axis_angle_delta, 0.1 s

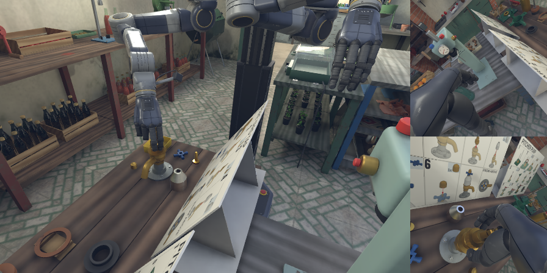R 542 -138 127, 0 0 -100, 77 63 0, 45, tips 15 17 125, 23 77 125, 6 77 125, -10 39 64, -21 39 59. L 422 293 374, 0 0 -100, -100 0 0, 96, tips 15 12 123, 21 -106 124, 4 -106 125, -13 -107 122, -28 -104 102. Base. Camera 1022 224 546, -76 -32 -56, -41 91 4

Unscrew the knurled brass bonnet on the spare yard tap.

right position: -0.1 0.1 -0.1; rotation: 0.00 0.00 -1.00 17.5; gripper: 4.6; thumb: 0.0 -0.1 0.0; index: 0.0 0.0 0.0; middle: 0.0 0.0 0.0; ring: 0.0 0.0 0.1; little: 0.0 0.0 0.1
left position: 0.0 0.0 0.0
base: 0.0 0.0 0.0
